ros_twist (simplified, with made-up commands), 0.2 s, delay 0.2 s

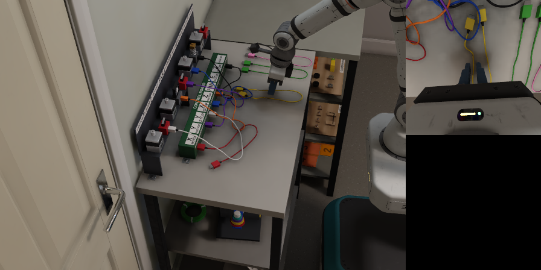R 490 -113 46, 18 -1 -98, -7 -100 0, 13. Base. Camera 438 1260 1314, 14 -66 -73, -99 -15 -6

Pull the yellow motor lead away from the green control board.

twist: {linear: {x: 0.000, y: 0.000, z: -0.036}, angular: {x: 0.00, y: 0.00, z: 0.00}}
gripper: {position: 0.013}
cmd_vel: {linear: {x: 0.000, y: 0.000}, angular: {z: 0.00}}
